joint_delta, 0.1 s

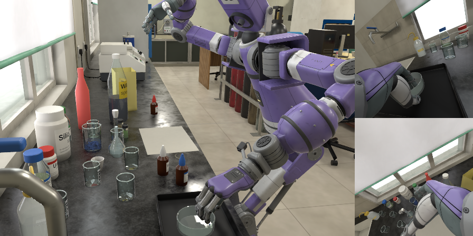R joints 132 45 -51 118 -93 92 -53, 459 -52 1266, 17 80 -57, 86 -41 -32, 96, tips 15 -12 123, 21 106 124, 4 106 125, -13 107 122. L joints 111 107 -118 105 -12 -12 117, 400 551 826, 36 -5 -93, -84 -44 -30, 22, tips 15 -28 124, 21 -65 125, 4 -65 125, -13 -65 122. Torso joints 387. Camera 591 1204 1302, -16 -93 -32, -99 16 2

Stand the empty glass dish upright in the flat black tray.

L494501507502504500497499t500500500i500500500m500501500r500499500
